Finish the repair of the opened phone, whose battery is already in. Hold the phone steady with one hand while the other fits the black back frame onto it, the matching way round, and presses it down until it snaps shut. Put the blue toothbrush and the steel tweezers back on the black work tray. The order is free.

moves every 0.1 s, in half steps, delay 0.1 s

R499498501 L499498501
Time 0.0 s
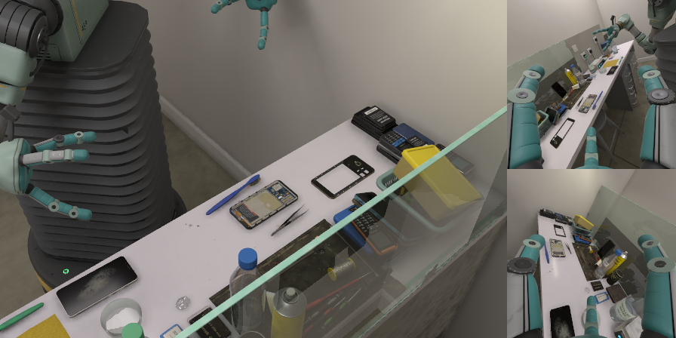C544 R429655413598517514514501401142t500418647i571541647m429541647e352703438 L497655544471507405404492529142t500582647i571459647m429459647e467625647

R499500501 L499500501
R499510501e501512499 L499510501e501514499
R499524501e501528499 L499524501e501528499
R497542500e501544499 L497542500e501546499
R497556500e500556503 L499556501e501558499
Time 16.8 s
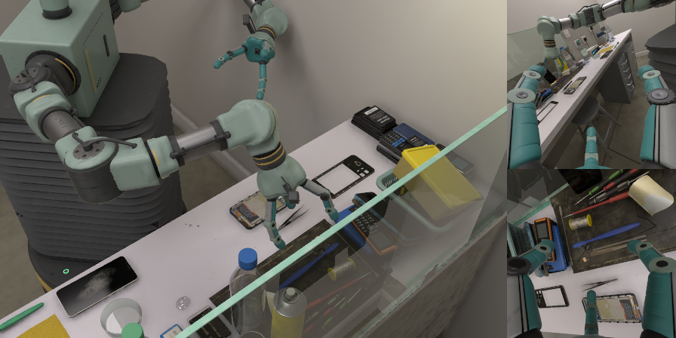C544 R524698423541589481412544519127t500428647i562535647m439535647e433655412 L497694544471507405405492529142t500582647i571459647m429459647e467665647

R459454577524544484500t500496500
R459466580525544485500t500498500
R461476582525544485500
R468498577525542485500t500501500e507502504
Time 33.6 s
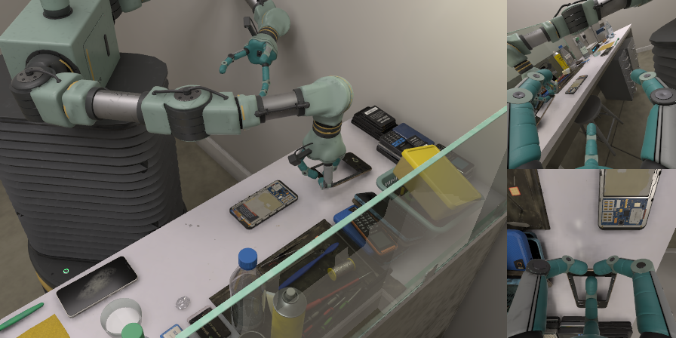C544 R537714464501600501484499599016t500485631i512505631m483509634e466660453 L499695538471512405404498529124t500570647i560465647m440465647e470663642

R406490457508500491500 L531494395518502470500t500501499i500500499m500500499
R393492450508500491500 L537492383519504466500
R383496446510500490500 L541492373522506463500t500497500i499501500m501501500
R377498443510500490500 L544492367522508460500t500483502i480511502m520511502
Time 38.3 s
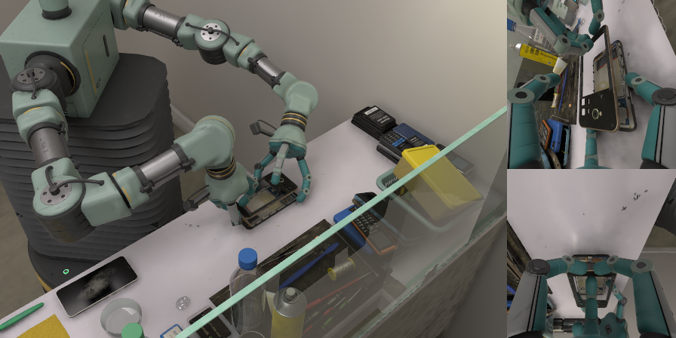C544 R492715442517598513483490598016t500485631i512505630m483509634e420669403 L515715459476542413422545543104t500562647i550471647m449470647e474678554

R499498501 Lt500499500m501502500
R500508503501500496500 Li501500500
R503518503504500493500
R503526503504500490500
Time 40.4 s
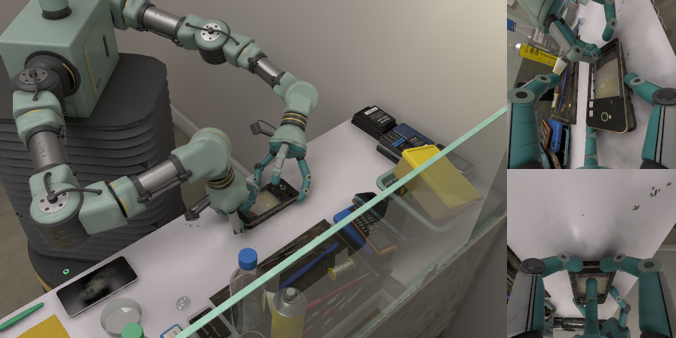C544 R493720442522596515483488598030t500477633i520511633m480511633e417673402 L515715459476542413422545544103t500562646i550471647m450470646e474678554

R507468510500538514500t500486509i514508509
R510472512502546516500
R512476514500550517500m497502502
R514478514500552517500
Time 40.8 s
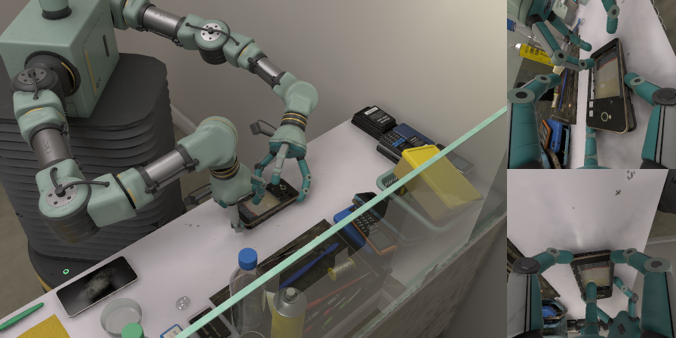C544 R494716444518598513502487599063t500461642i534520642m466520642e421671404 L515715459476542413422545543103t500562646i550471647m450470646e474678554

R515480517500552517500t500499500
R515482517499552516500t500500499
R516484518499552516500t500499500
R519488518496554516500
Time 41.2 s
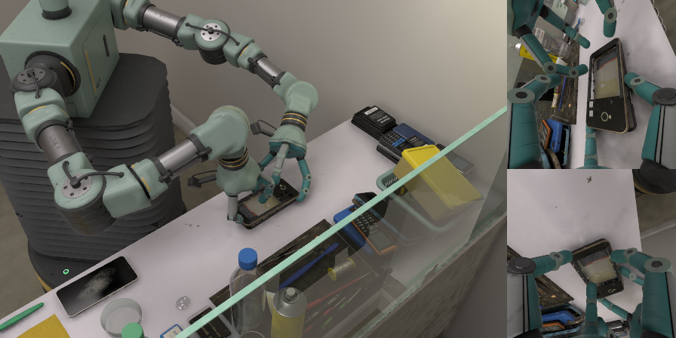C544 R497714446512599508532488594064t500461642i535520642m465520642e429668408 L515715459476542413422545543103t500562646i550471647m450470646e474678554

R519492518496554516500
R520494519495554514500
R517498519495554514500
R517502519495552511500
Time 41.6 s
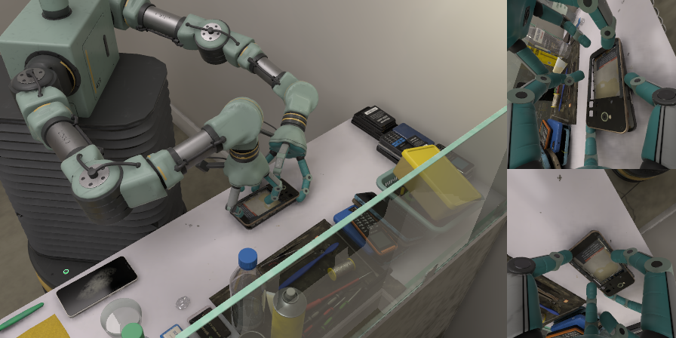C544 R499713448506600504555493583064t500460642i535520642m465520642e434667411 L515715459476542413422545543103t500562646i550471647m450470646e474678554

R515508517493548510500
R513514515495542509500
R507512510496530507500
hold
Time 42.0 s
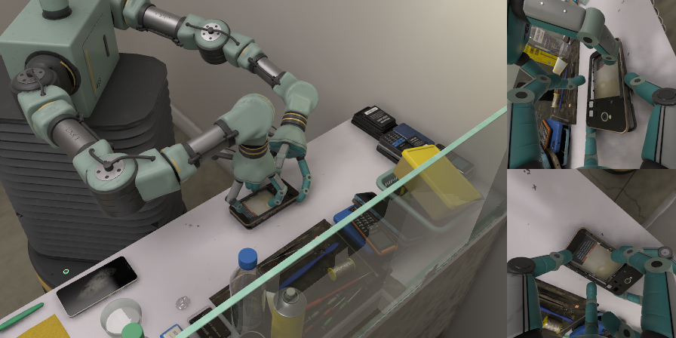C544 R501715450501600501574499568064t500460642i535520642m465520642e440667416 L515715459476542413422545543103t500562646i550471647m450470646e474678554

hold
hold
hold
R486496492t500502498i496498495m503498495
R473494482499496499500t500508494i490494490m510494490
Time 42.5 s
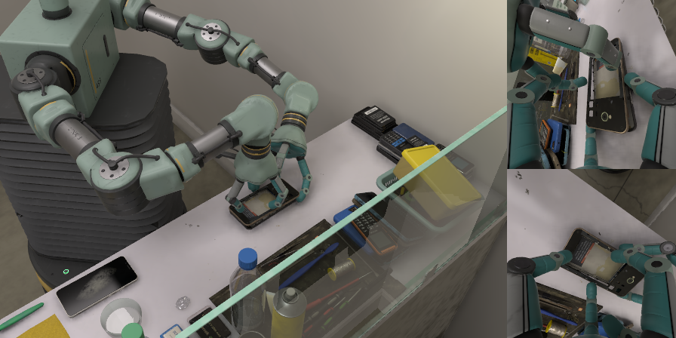C544 R502715450500600500577500564064t500460642i535520642m465520642e441667417 L515715459476542413422545544103t500562646i550471647m450470646e474678554

R467492477499484499500t500512491i490494491m510494491
R471494481497468497500i491495495m509495495
R477496486497456497500i498499498m502499498
R481498491496448496500t500502498i497498499m503498499
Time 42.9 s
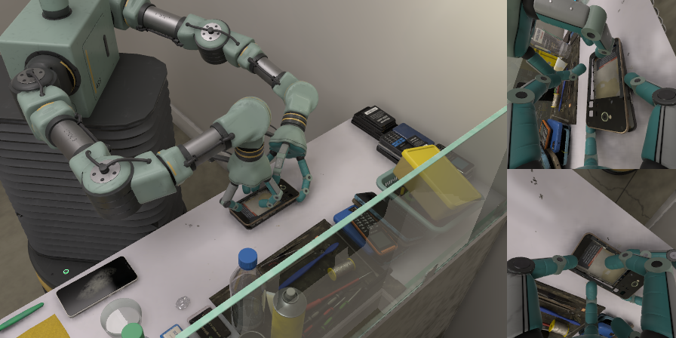C544 R498715447500600499573500568042t500471634i525514633m475514633e437667414 L515715459476542413422545544103t500562646i550471647m450470646e474678554

R483498492496446496500t500503499i498499500
R484500490496444496500t500494503i496498499m504498499
R486500492494446497500t500500501i499499500m501499500
R486500492494444497500t500502499
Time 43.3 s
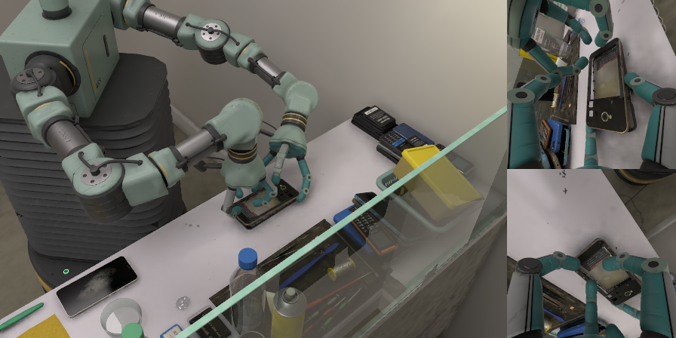C544 R496715446503600498553500585036t500473633i522513632m478513632e434666412 L515715459476542413422545544103t500562646i550471647m450470646e474678554

R484502493494446497500t500505498
R484502493494446497500
R486506495493446499500
R487506496493444499500
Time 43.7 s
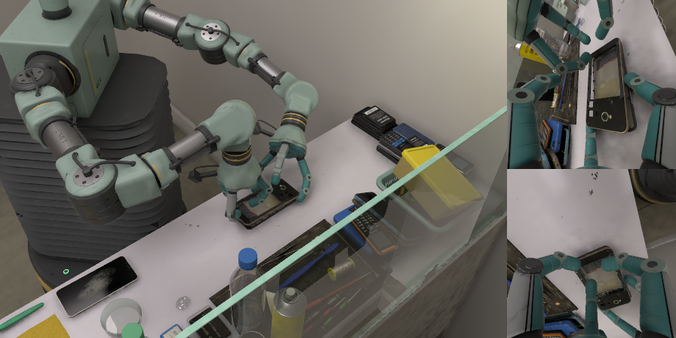C544 R494716444505600496527502596034t500475633i521512632m479512632e431666410 L515715459476542413422545544103t500562646i550471647m450470646e474678554

R490510496493444499500
R491510497493448499500
R493516499496462499500
R496520502497476500500
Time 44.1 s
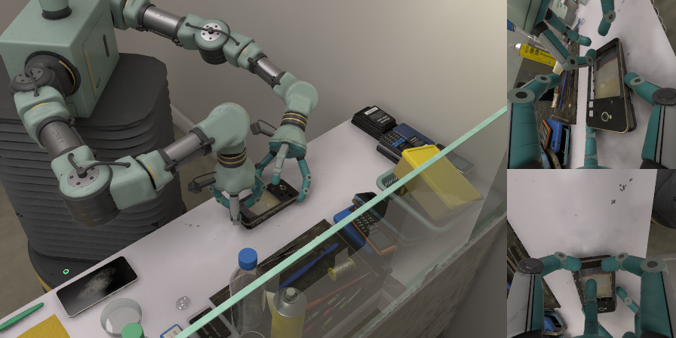C544 R493717443507600494499506600033t500475633i521512632m479512632e429665409 L515715459476542413422545544103t500562646i550471647m450470646e474678554

R497524500
R499524501
hold
R499508501
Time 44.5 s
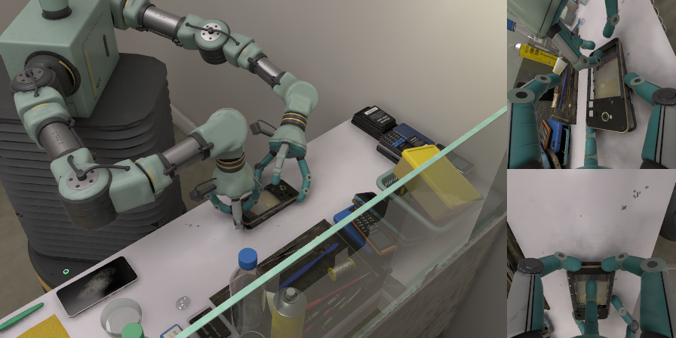C544 R492721443508600494488507599033t500475633i521512632m479512632e429667408 L515715459476542413422545544103t500562646i550471647m450470646e474678554

hold
Rt500504500i497498500m504498500
Ri496498500
Rt500504500m504498500
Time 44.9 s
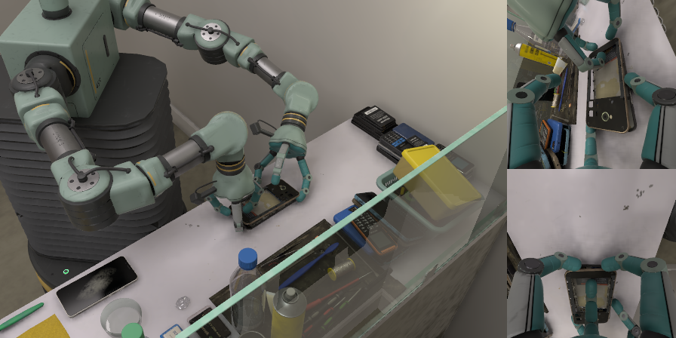C544 R492722443508600494488507599030t500477633i520511632m480511632e429667408 L515715459476542413422545544103t500562646i550471647m450470646e474678554

Rt500504500i496498500m504498500
Ri496498500m504498500
Rt500504500i496498500m504498500
Rt500504500i496498500m499500500
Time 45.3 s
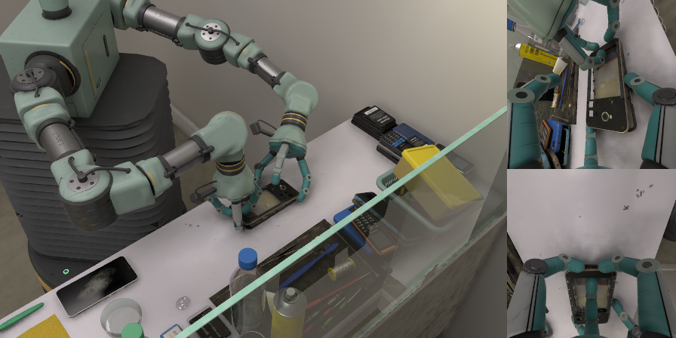C544 R492722443508600494488507599022t500481633i516509632m484509633e429667408 L515715459476542413422545544103t500562646i550471647m450470646e474678554

Rt500505499i496498500m499500499
Rt500505499i495498500
Rt500505499i495498500
Rt500505500i495498500
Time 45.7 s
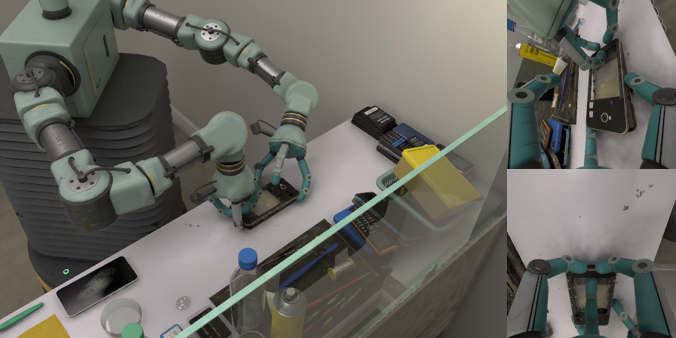C544 R492722443508600494488507599017t500485633i512507633m482510633e429667408 L515715459476542413422545544103t500562646i550471647m450470646e474678554

Rt500505500i495497500m501500500
Rt500505499i495497499
Rt500506499i494497499
Rt500506499
